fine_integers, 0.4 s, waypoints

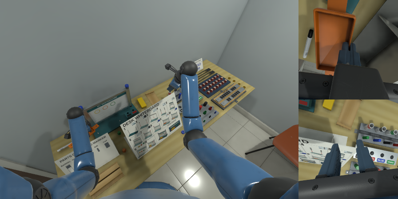R 658 -137 349, 38 20 -90, 82 -52 24, 33. L 429 401 130, -15 7 -99, -59 -81 3, 2. Base. Head 0 52. Camera 106 0 918, 62 0 -78, 0 -100 0
65846,-13657,34883,26283,15329,6863,3253,42851,40070,12957,-29595,9729,2489,186,0,0,0,-15,9000

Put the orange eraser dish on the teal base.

65870,-13640,34869,26285,15333,6864,3253,49962,34233,8318,-28339,12571,1418,0,6,-3,-1,-4,9016
